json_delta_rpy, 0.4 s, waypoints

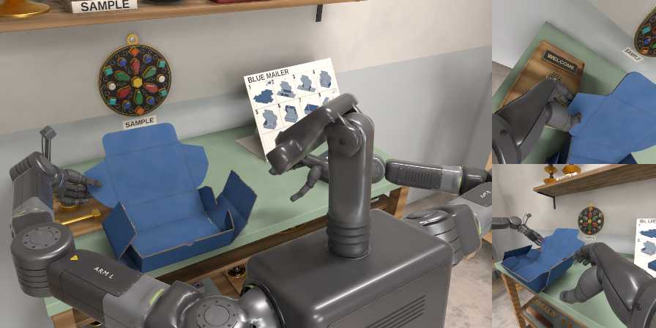R 468 -190 947, 20 76 -62, 87 15 46, 75, tips 15 2 125, 21 92 126, 4 92 125, -13 93 122, -28 94 108. L 748 231 910, 6 -87 -49, -81 -33 49, 13, tips 15 -31 124, 21 -60 125, 4 -59 125, -13 -53 122, -28 -56 109. Base. Camera -300 414 1569, 73 -46 -51, -51 -86 4

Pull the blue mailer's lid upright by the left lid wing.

{"right": {"position": {"x": 4.0, "y": 6.0, "z": 11.6}, "rotation": {"roll": -6.0, "pitch": 2.6, "yaw": 2.1}, "thumb": {"thumb_x": 0.0, "thumb_y": -0.2, "thumb_z": 0.0}, "index": {"index_x": -0.1, "index_y": -0.2, "index_z": -0.1}, "middle": {"middle_x": 0.1, "middle_y": -0.4, "middle_z": 0.0}, "ring": {"ring_x": 0.1, "ring_y": -0.4, "ring_z": -0.2}, "little": {"little_x": 0.0, "little_y": -0.1, "little_z": 0.1}}, "left": {"position": {"x": -1.9, "y": -9.1, "z": 0.9}, "rotation": {"roll": -0.5, "pitch": 0.2, "yaw": -1.3}, "grip": 0.00, "thumb": {"thumb_x": 0.1, "thumb_y": -7.4, "thumb_z": 0.0}, "index": {"index_x": 0.0, "index_y": 6.5, "index_z": 0.1}, "middle": {"middle_x": 0.0, "middle_y": 7.6, "middle_z": 0.1}, "ring": {"ring_x": 0.1, "ring_y": 1.9, "ring_z": -0.1}, "little": {"little_x": 0.0, "little_y": 2.9, "little_z": 0.0}}, "base": {"forward": 0.1, "left": -0.3, "turn_left": 0.0}}
